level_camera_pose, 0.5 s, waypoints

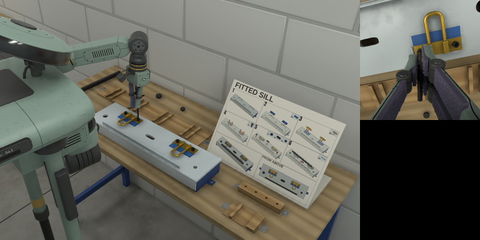R -164 826 1254, -9 99 -7, -61 0 79, 5. Base. Camera 976, 0 59 81, 100 -1 0
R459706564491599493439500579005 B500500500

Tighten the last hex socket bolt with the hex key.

R460705563502599489403500478000
